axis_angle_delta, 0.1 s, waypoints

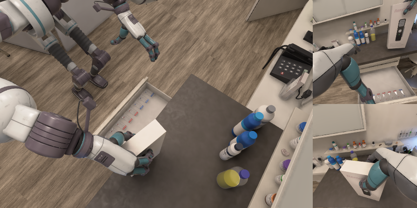R 903 -388 1151, 12 62 -78, 97 -24 -4, 44, tips 21 23 153, 30 87 154, 6 88 155. L 608 -61 1032, 14 -32 -94, -98 -14 -10, 119, tips 21 45 130, 30 -160 131, 6 -160 132. Camera 1000 -509 1773, -20 38 -90, 81 58 6

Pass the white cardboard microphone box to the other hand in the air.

right position: -4.7 2.7 0.4; rotation: 0.63 0.50 -0.60 16.1; gripper: 2.9; thumb: 0.4 3.0 -0.6; index: 0.0 -2.0 -0.5; middle: 0.0 -1.2 -0.3
left position: 0.0 0.0 0.0; rotation: 0.47 -0.84 0.28 0.1; thumb: 0.0 0.0 0.0; index: 0.0 0.0 0.0; middle: 0.0 0.0 0.0
